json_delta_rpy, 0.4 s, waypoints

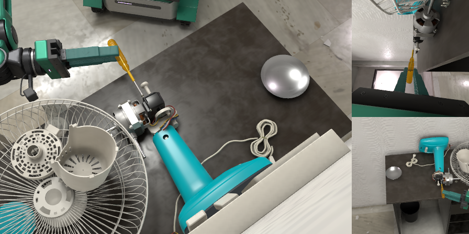R 973 144 79, -30 95 -3, -11 -6 -99, 20. Camera 1404 372 901, -34 -6 -94, -17 98 0

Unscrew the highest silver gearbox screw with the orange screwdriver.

{"arm": {"position": {"x": 2.2, "y": 3.4, "z": 3.7}, "rotation": {"roll": -26.6, "pitch": -19.7, "yaw": 8.8}, "grip": 0.00}}
